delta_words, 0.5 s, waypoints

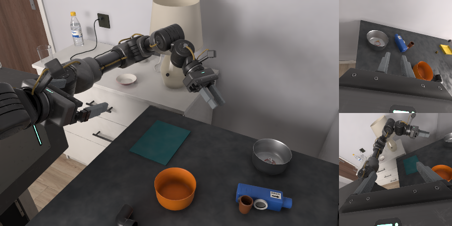R -200 345 536, 34 40 85, 86 25 -45, 110. L 151 509 743, 52 49 -70, -72 -18 -67, 30. Base. Camera 1551, 0 59 80, 100 0 0

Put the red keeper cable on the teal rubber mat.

R near 1 tipaway 0 L right 116 down 62 near 66 tipaway 26 ccw 17 tipleft 20 close 12 B500500500
